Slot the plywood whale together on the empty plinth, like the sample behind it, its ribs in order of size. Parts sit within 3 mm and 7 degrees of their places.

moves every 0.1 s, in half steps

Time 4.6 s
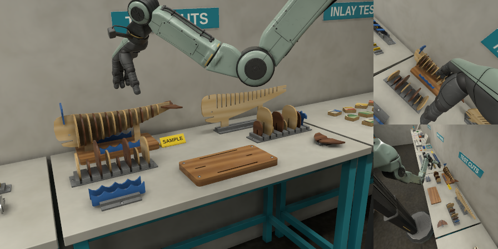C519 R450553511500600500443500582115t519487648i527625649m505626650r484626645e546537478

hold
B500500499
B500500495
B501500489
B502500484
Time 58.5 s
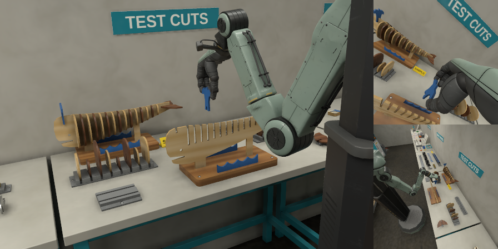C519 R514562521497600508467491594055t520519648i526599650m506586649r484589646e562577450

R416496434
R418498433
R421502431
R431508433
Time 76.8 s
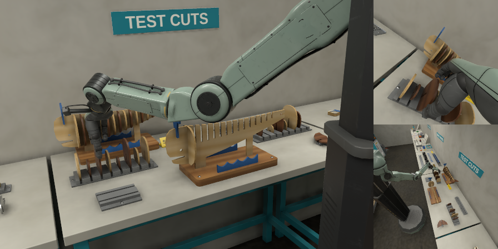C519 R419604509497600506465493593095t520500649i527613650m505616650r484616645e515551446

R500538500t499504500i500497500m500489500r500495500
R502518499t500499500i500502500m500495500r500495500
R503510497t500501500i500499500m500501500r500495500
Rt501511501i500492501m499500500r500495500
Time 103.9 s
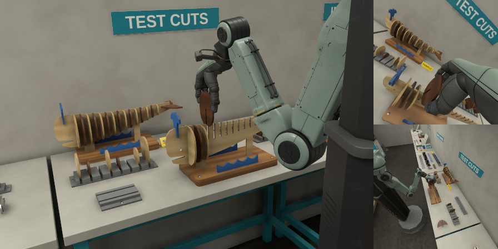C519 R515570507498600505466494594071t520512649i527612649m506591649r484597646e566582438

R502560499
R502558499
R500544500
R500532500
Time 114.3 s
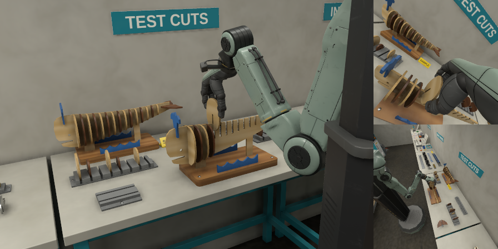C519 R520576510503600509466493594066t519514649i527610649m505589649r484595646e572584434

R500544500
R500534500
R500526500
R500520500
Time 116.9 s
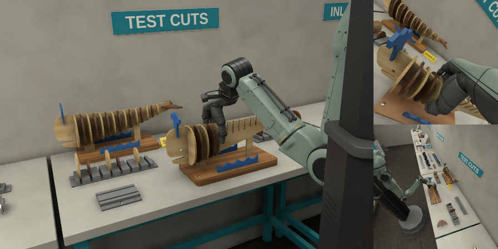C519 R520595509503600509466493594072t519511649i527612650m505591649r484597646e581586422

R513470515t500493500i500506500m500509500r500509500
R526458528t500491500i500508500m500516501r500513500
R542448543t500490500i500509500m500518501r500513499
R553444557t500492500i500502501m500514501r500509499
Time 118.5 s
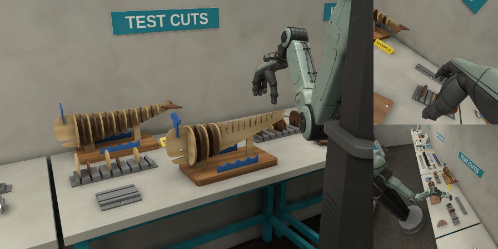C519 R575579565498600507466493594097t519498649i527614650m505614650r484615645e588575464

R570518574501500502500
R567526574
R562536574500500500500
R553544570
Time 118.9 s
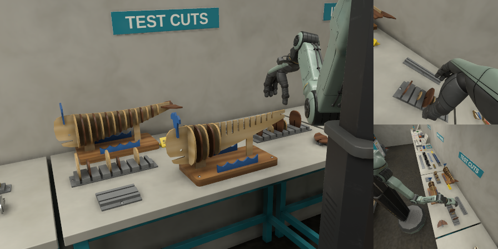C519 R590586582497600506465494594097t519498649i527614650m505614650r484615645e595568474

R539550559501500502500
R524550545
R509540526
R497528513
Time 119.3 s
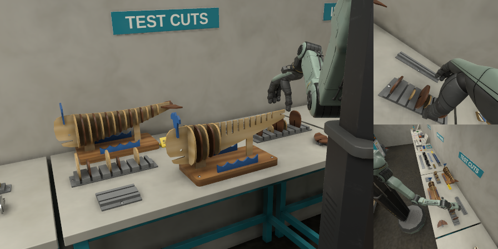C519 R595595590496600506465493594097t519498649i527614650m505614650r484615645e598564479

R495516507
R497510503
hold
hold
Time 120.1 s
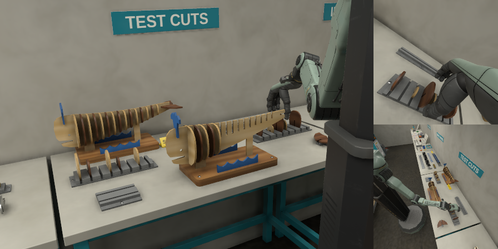C519 R595605591497600506466493594087t519503649i527609650m505609650r484609645e598565477

R500550500t500510500i500490500m500489500r500489500
R502532499t500510500i500490500m500495500r500495500
R502516499t500503500i500496500m500495500r500495500
R500506500t500503500i500498500m500499500r500496500
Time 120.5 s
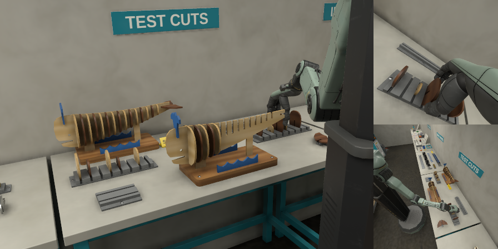C519 R595611591497600507466493594074t519509649i527603650m505600650r484601645e598566476

Rt501513500i500493500m500497500
Rt501523498i500487499m500495499
Rt502525498i500485499m500494499
Rt502525497i499481499m500493499r500499500
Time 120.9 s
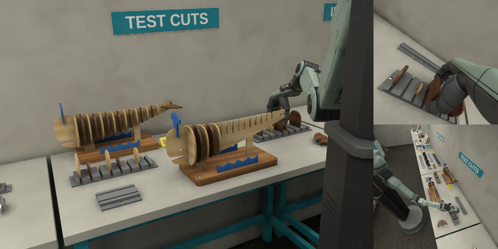C519 R595612591497600506466493594067t519514649i528605650m505595649r484598645e597566476

Rt502520498i499482499r500495500
Rt502516499i499484500m500498500
Rt502513499i500486499m500501500
Ri499484499
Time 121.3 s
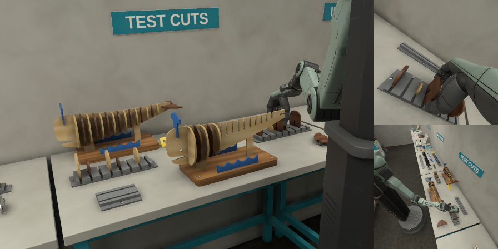C519 R595612591497600506466493594066t519513649i528605650m505592649r484593645e597566476

R500496500t503522498i499479499m500499500
R500488500t503524497i499479499
R500480500t503526496i499478498m500496499r500499500
R500472500i499477498
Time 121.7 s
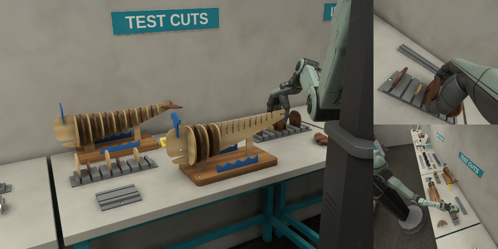C519 R595608591497600506465493594064t519514649i527605650m505590648r484593645e597566476

R496458495
R488444489
R474434475
R459430461
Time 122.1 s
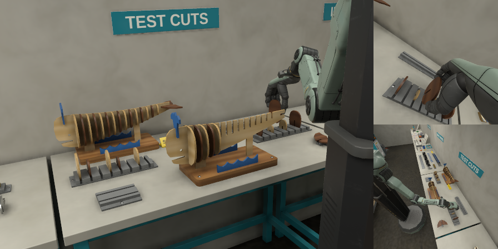C519 R591596587497600507466492594064t519514649i527605650m505589648r484593645e596567476

R446436448
R439444439
R435454435
R432462434497500500500
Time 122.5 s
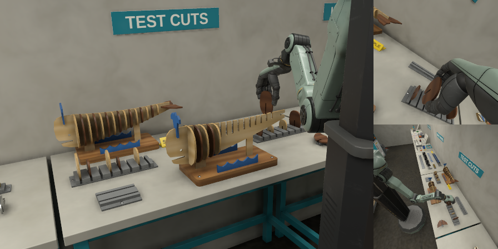C519 R577584573497600507466492594064t519514649i527605650m505589648r484593645e591571469

R431468433
R429470431
R429472431
R428474430
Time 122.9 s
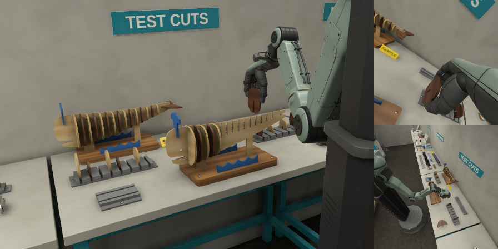C519 R562577558497600507466492594064t519514649i527605650m505589648r484593645e584575462

R428476430
R427476431
R428476430
R428474430
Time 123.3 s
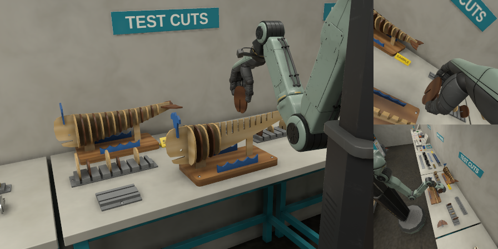C519 R546571543497600507466493594064t519514649i527605650m505589648r484593645e578578455

R430478428
R433480426
R435482422
R439488421t504525497
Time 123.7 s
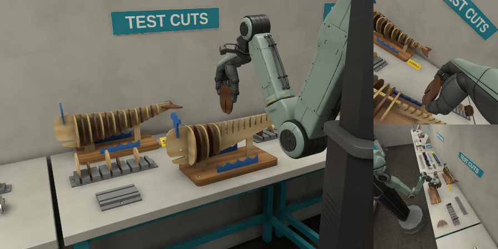C519 R531567526497600507466493594064t519514649i527605650m505589648r484593645e572580449

R452496430
R468502440
R485508458
R495510475
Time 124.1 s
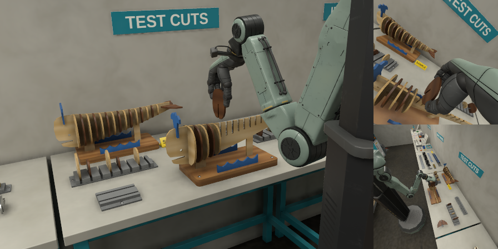C519 R525568515497600507466493594064t520514649i527605650m505589648r484593645e570581442

R500508487
R502506493
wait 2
R500500500
hold
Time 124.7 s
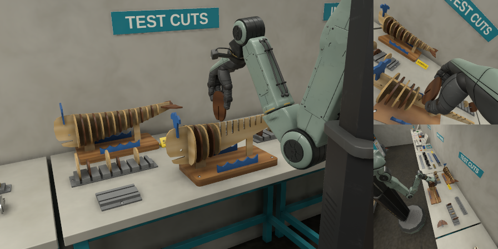C519 R525569513497600506466493594064t520514649i527605650m505589648r484593645e571582440

hold
R500500497
R502502496502498499500
R502504496
R502508499
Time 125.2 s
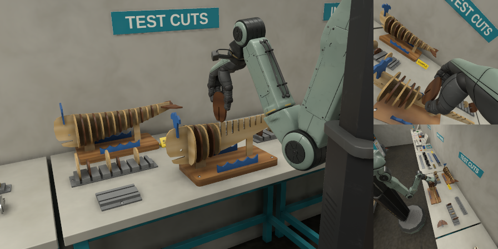C519 R526569512498600507465493593064t520514649i527605650m505589648r484593645e571582439

R500514500
R500522500
R500536500
R500552500
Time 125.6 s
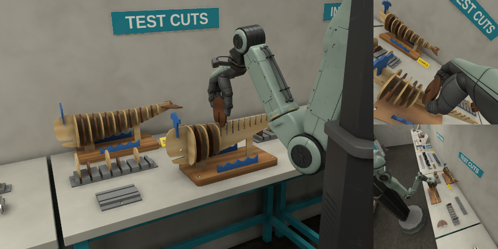C519 R526575513498600507465493593064t520514649i527605650m505589648r484593645e574584435

R500550500
R500540500
R500532500
R502526499
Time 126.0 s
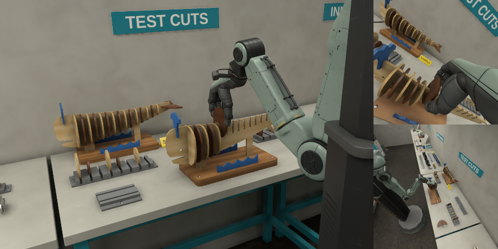C519 R526583513498600507465493593064t520514649i527605650m505589648r484593645e578585429

R502520499
R500514500
R500510500
hold
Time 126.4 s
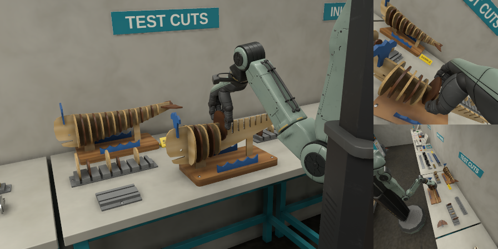C519 R526586512498600507465493593064t520514649i527605650m505589648r484593645e579585427

hold
hold
R500530500499500498500
R498556501
R500554500
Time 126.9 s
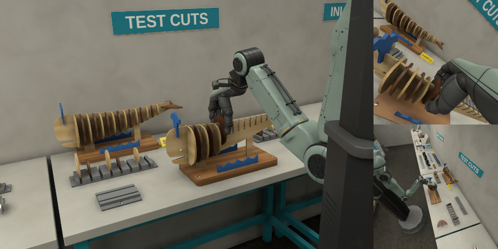C519 R526591513498600506465493593064t520514649i527605650m505589648r484593645e581586425

R502538499
R500524500
R500514500
R500508500
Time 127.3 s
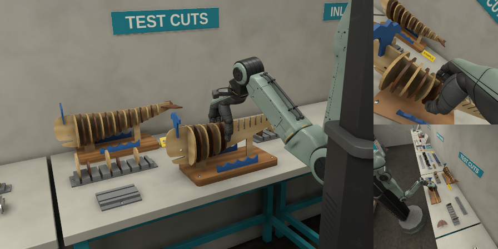C519 R526596512498600506465493593064t520514649i527605650m505589648r484593645e583586422

Rt502525496
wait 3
R500506500t501512499i500488500
R500504500t501500500i500499500
R500502500t500499500i500501500m500501500r500501500
R500498500
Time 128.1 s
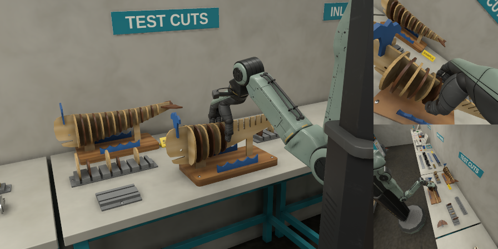C519 R526596512498600506465493593066t519513648i527607649m505589648r484593645e583586422

R500490500t500499500m500502500r500502500
R500480500i500501500m500502500r500502500
R493462501t500495500i500504500m500506500r500506500
R483444499t500492500i500508500m500513501r500512500
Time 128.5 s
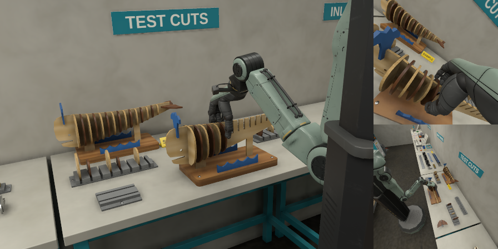C519 R525591512498600506465493593071t519511648i527609650m505592648r484596645e581586425

R471426496t500491500i500509500m500517501r500515500
R455416493498500501500t500492500i500507500m500515501r500513500
R438418492498500504500i500503500m500509501r500507500
R427428491498500504500i500499500
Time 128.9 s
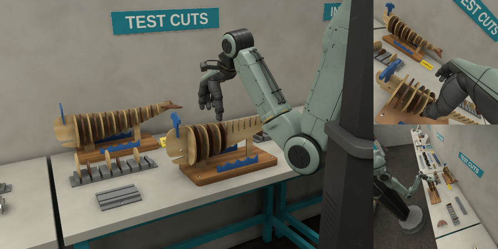C519 R515574511496600506465493593095t519500648i527618650m505611650r484612645e569583437

R416442487497500503500
R409454485497500503500i500498500
R403466484498500504500i500498500
R399476483498500507500i500497500
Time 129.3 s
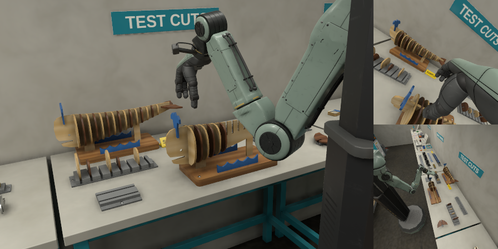C519 R495563508494600505466494594095t519500648i527616650m505612650r484612645e553576445

R398486481498500507500i500497500
R399492483500500506500
R399496483498500507500
R398498481498500507500i500499500
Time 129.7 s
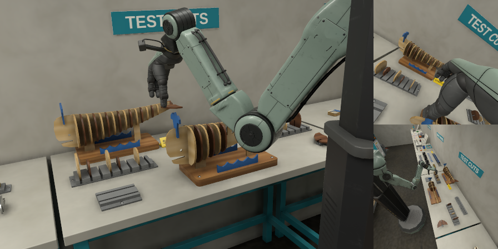C519 R472561504491600503466494594094t519500648i527613650m505612650r484612645e541570445

R397498482498500507500
R398498484498500507500
R398500484498500507500
R398502484498500507500
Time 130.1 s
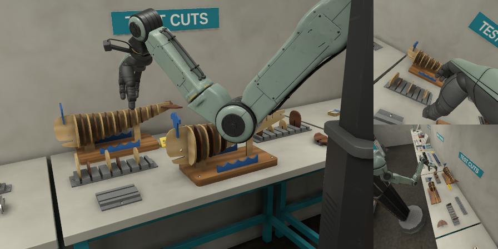C519 R449561500487599501467495594093t519500648i527612650m505612650r484612645e529563444

R399508485498500507500
R399518488499500508500
R401532491
R408544496500500506500
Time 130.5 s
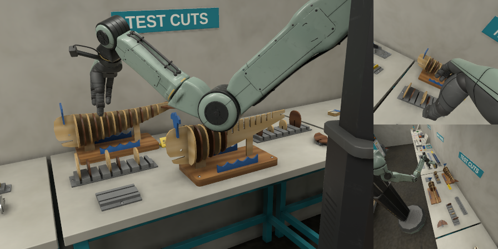C519 R426565497484599499467495594093t519500648i527612650m505612650r484612645e518555443

R419558503498500507500
R428574508499500508500
R442586512
R456590516500500506500
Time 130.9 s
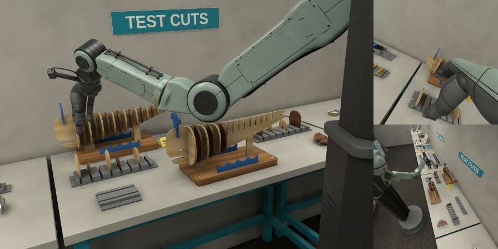C519 R410580498481598498467495594093t519500648i527612650m505612650r484612645e513549443

R471588519500500506500
R483576520500500506500
R492554515
R498534510
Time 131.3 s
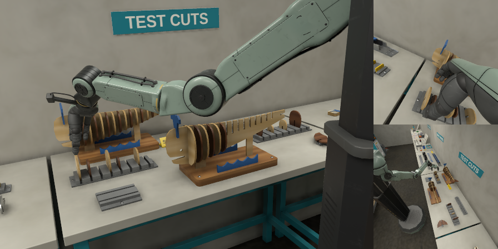C519 R404596501479598497467495594093t519500648i527612650m505612650r484612645e511546445

R501520507
R501512504
hold
R501502502
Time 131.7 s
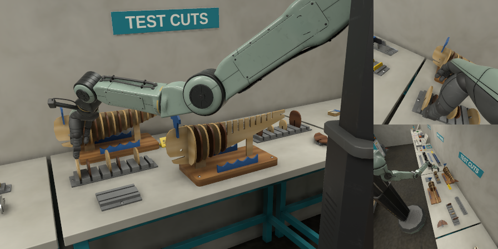C519 R404599502478598498467495594093t519500648i527612650m505612650r484612645e511546445

hold
hold
R501530502t500503500i500497500m500499500r500498500
R501558502t500506500i500493500m500495500r500495500
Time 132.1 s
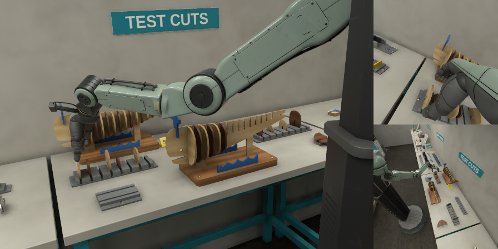C519 R404604502478598498467495594091t519501648i527610650m505611650r484611645e511546445

R501560502t500509500i500491500m500492500r500492500
R500546500t500511500i500490500m500490500r500490500
R500530500t500511500i500494500m500489500r500489500
R502516499t500505500i500494500m500495500r500495500
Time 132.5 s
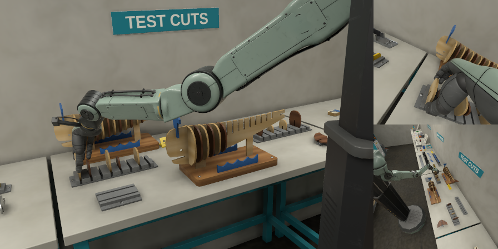C519 R404612502478598498467495594069t519512648i527601650m505599650r484599645e510544446

Rt500499500i500499500m500495499r500496500
Rt501508500i500494500m500499499r500496500
Rt501519499i500489500m500497499
Rt501527497i500484499m500496499
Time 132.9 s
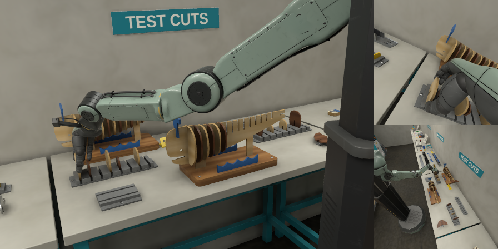C519 R404613502478598498467495594065t519514649i527602650m505596649r484595646e510544446

Rt501524497
Ri499481498m500495500r500498500
Rt502518498i499483499m500498500r500497500
Rt502515498i499484499
Rt502516498i499483499
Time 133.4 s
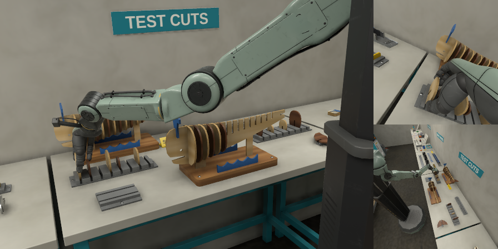C519 R404613502478598498467495594062t519516649i527602650m505591649r484592646e510544446

R501494502t503523497i499479498m500499500
R500486500t503524497
R498480501t503525496i500477498m500497500r500499500
R500474500
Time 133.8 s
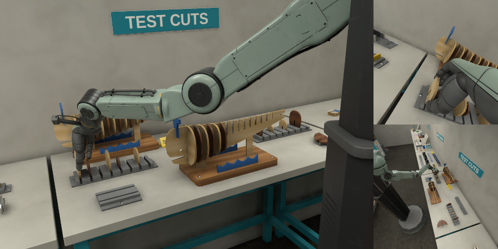C519 R404611502478598498467495594061t519516649i527602650m505590648r484592646e510545446

R506456500i499477498r500499500
R511440501
R518422503
R527408504
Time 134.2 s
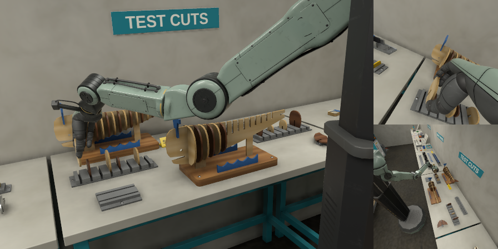C519 R407598503478598498467495594060t519517648i527603650m505588648r484591646e513549445

R535402507
R545406510
R556412511
R566422513499500498500
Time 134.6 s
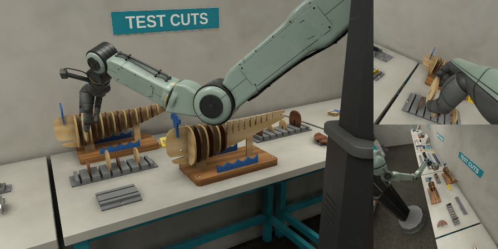C519 R416577504478597498467494594060t519517648i527603650m505588648r484591646e518553446

R577434517t504524497
R586444519
R593460521
R599472522
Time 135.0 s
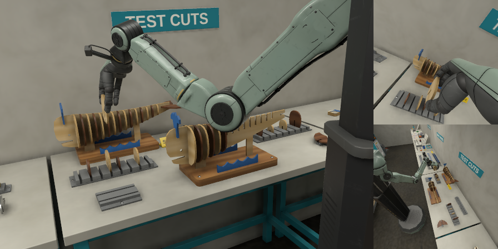C519 R435565508477597498467494594060t519517649i527603650m505588648r484591646e525559449

R602484522
R602494522
R603500523
R604500525
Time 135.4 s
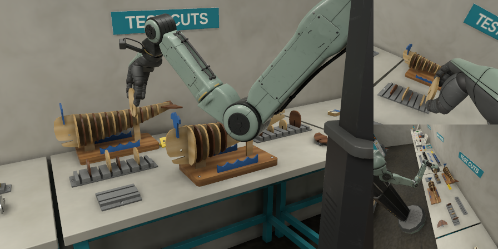C519 R458562513477597498467494594060t519517649i527603650m505588648r484591646e537567450

R603500523
R603502523
R603502523
R603502523
